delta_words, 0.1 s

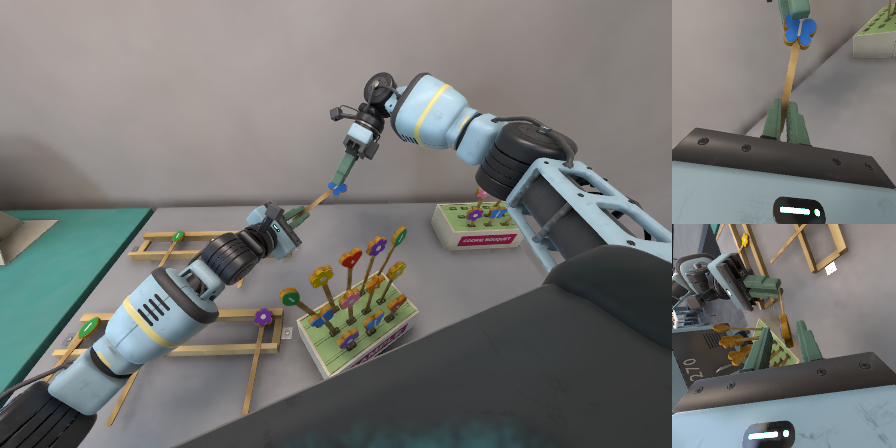R 6 322 489, -48 75 -46, 13 58 80, 34. L -83 388 445, 50 23 84, 60 60 -52, 9. Base. Head -21 43. Camera 575, 0 69 73, 100 0 0

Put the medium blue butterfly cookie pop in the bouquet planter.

R left 4 down 8 near 4 tipaway 0 close 25 L down 1 tipaway 0 close 1 B500500500
